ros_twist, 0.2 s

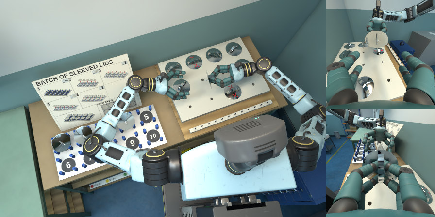R 472 -48 1020, -5 97 -26, 100 7 6, 0, tips 18 -3 130, 19 6 130, -19 5 129, -19 -5 128. L 453 87 1019, 1 -97 -25, -100 -2 3, 89, tips 19 52 131, 19 -52 131, -19 -52 131, -19 52 131. Base. Camera -45 227 2057, 36 -3 -93, -10 -100 0

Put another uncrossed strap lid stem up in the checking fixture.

right_twist: {linear: {x: -0.017, y: 0.071, z: 0.018}, angular: {x: 0.56, y: 0.13, z: -0.17}}
right_gripper: {position: 0.000}
right_thumb: {thumb_x: 0.000, thumb_y: 0.000, thumb_z: 0.000}
right_index: {index_x: 0.000, index_y: 0.000, index_z: 0.000}
right_middle: {middle_x: 0.000, middle_y: 0.000, middle_z: 0.000}
right_ring: {ring_x: 0.000, ring_y: 0.000, ring_z: 0.000}
left_twist: {linear: {x: 0.020, y: -0.104, z: 0.019}, angular: {x: -0.58, y: -0.11, z: -0.07}}
left_gripper: {position: 0.089}
left_thumb: {thumb_x: 0.000, thumb_y: 0.000, thumb_z: 0.000}
left_index: {index_x: 0.000, index_y: 0.000, index_z: 0.000}
left_middle: {middle_x: 0.000, middle_y: 0.000, middle_z: 0.000}
left_ring: {ring_x: 0.000, ring_y: 0.000, ring_z: 0.000}
cmd_vel: {linear: {x: 0.000, y: 0.000}, angular: {z: 0.00}}
